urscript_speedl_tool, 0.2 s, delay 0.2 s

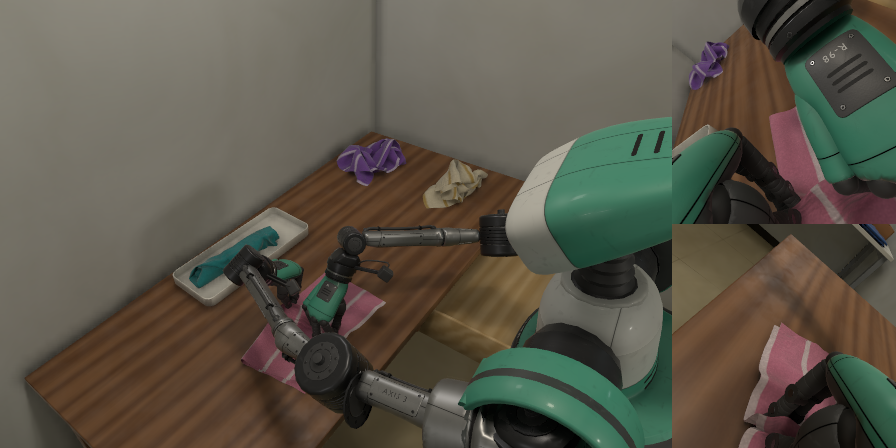R -45 912 754, 1 100 0, -62 1 -78, 0, tips 15 34 124, 26 47 125, 6 50 125, -10 43 56, -22 41 51. L -132 878 831, 1 100 3, -54 3 -84, 0, tips 13 -35 125, 20 -47 125, 7 -48 126, -10 -43 56, -22 -42 51. Base. Camera 1708, -2 62 78, 100 4 0

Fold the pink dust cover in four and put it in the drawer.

speedl(in_tool([0.007, -0.005, -0.057, -0.04, -0.01, -0.03]), a=5) # right
rq_move(255) # right
set_thumb([0.000, 0.000, 0.000]) # right
set_index([0.000, 0.000, 0.000]) # right
set_middle([0.000, 0.000, 0.000]) # right
set_ring([0.000, 0.000, 0.000]) # right
set_little([0.000, 0.000, 0.000]) # right
speedl(in_tool([-0.002, 0.000, -0.026, 0.00, 0.00, 0.00]), a=5) # left
rq_move(255) # left
set_thumb([0.000, 0.000, 0.000]) # left
set_index([0.000, 0.000, 0.000]) # left
set_middle([0.000, 0.000, 0.000]) # left
set_ring([0.000, 0.000, 0.000]) # left
set_little([0.000, 0.000, 0.000]) # left
set_base([0.000, 0.000, 0.00])
